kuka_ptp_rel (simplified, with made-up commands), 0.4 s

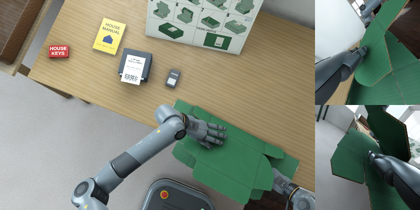R joints -8 26 -11 100 72 -62 -68, 436 -179 724, 8 25 -96, 39 88 27, 28, tips 58 103 74, 33 142 98, 6 154 101, -22 144 97. L joints 14 39 -28 101 80 -64 -57, 490 124 804, 1 -18 -98, -15 97 -18, 28, tips 58 -103 74, 33 -143 96, 6 -153 101, -22 -144 97. Torso joints 687. Base. Camera 379 252 1888, 15 6 -99, 37 -93 0

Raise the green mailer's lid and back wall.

R: PTP_REL {A1 0.07, A2 -0.02, A3 0.02, A4 -0.12, A5 0.03, A6 -0.03, A7 -0.04}
R: GRIP(13.3)
R: SET_index({index_x 0.0, index_y 1.0, index_z -1.1})
R: SET_middle({middle_x 0.0, middle_y -1.3, middle_z 0.8})
L: PTP_REL {A1 6.28, A2 -1.93, A3 1.79, A4 -6.77, A5 2.32, A6 -0.71, A7 -1.76}
L: GRIP(29.8)
L: SET_thumb({thumb_x 2.5, thumb_y 0.3, thumb_z 0.0})
